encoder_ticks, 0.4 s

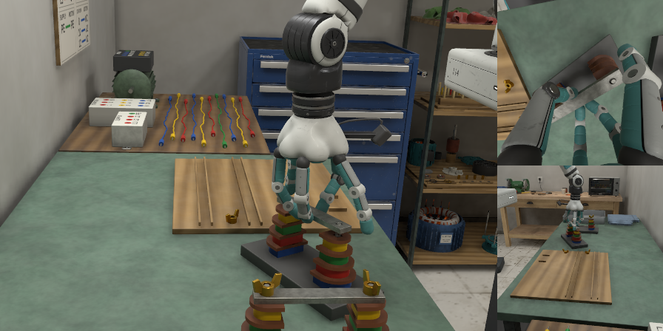R joints -29 39 107 1 37 0, 493 245 116, -5 -2 -100, 88 47 -5, 19, tips 0 -19 146, 89 -29 145, 10 13 145, -9 13 146, -89 -29 145. Torso joints 763. Base. Camera 671 1071 451, -9 -95 -31, -100 9 4
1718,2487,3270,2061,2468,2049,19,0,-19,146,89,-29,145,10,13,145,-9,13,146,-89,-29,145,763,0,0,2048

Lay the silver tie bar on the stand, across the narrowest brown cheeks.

1717,2495,3270,2061,2460,2049,20,0,-20,146,90,-30,145,11,14,146,-10,13,146,-89,-29,145,763,0,0,2048
